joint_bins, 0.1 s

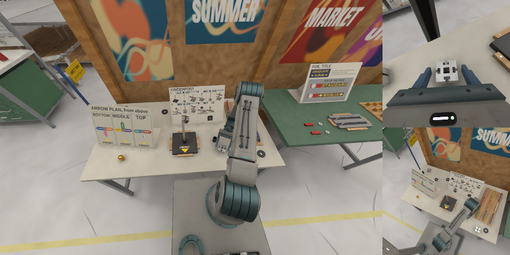R joints 17 66 -1 92 7 69 2, 417 -97 39, -66 31 -69, 42 91 0, 75. Torso joints 590. Base. Camera -2 146 833, 60 -3 -80, -6 -100 0

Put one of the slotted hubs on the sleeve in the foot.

128 129 128 128 128 127 128 175 128 128 128 128
